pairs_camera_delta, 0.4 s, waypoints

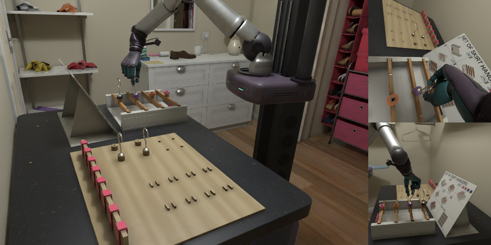R -231 -195 1278, -1 90 44, -28 42 -86, 11, tips 14 29 124, 15 65 126, 6 44 75, -10 40 66, -22 39 60. Base. Camera 1223, 3 -93 -37

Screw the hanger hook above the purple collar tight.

position x=+1 y=+0 z=+0 rotation rx=-1.4 ry=+56.4 rz=+22.7 grip=-1 thumb thumb_x=+0 thumb_y=+0 thumb_z=+0 index index_x=+0 index_y=+0 index_z=+1 middle middle_x=+0 middle_y=+0 middle_z=+0 ring ring_x=+0 ring_y=+0 ring_z=+0 little little_x=+0 little_y=+0 little_z=+0 | base forward=+0 left=+0 turn_left=+0.0
